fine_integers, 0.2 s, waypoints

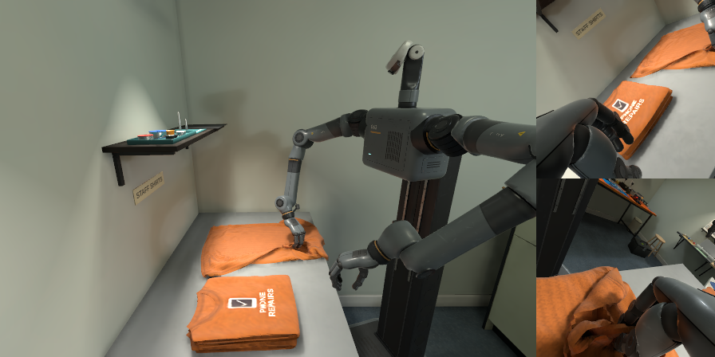R 373 -235 35, -1 3 -100, -25 97 3, 0, tips 16 36 124, 24 51 125, 6 52 125, -13 48 121. L 420 252 203, 7 -6 -100, -80 59 -9, 28, tips 17 -24 124, 26 -69 125, 6 -69 125, -15 -69 121. Base. Camera 808 785 722, -26 -92 -29, -96 27 -2
37259,-23543,3503,3989,-31111,-448,0,1596,3579,12404,2378,5069,12491,560,5193,12495,-1262,4769,12092,42018,25156,20309,-13980,27724,-1250,2830,1667,-2437,12373,2551,-6890,12480,560,-6943,12460,-1457,-6913,12058,0,0,0

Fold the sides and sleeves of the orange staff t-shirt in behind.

37196,-23716,4693,3994,-31137,-832,1,2029,6557,11123,2277,3357,11691,560,4272,12005,-1254,4781,12071,41985,25177,20322,-13980,27720,-1253,2819,1647,-2359,12315,2522,-6897,12423,560,-6949,12457,-1409,-6922,12054,-17,-2,2
